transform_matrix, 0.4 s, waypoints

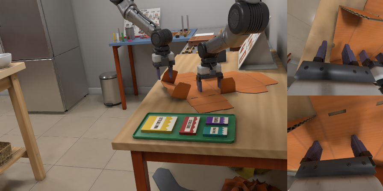R 22 -42 15, 0 0 -100, -97 25 0, 84. L -148 67 82, -2 0 -100, 97 -25 -2, 44. Base. Camera -660 -1096 469, 30 89 -35, 92 -36 -12
right matrix: -0.246 -0.969 0.000 0.022 -0.969 0.246 0.000 -0.042 0.000 0.000 -1.000 0.015; gripper: 0.084
left matrix: 0.247 0.969 -0.021 -0.148 0.969 -0.247 0.003 0.067 -0.002 -0.022 -1.000 0.082; gripper: 0.044
base: 0.000 0.000 0.000

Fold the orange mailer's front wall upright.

right matrix: -0.243 -0.970 0.001 0.021 -0.970 0.243 -0.001 -0.042 0.000 -0.001 -1.000 0.007
left matrix: 0.247 0.961 0.125 -0.142 0.969 -0.245 -0.033 0.066 -0.001 0.129 -0.992 0.034
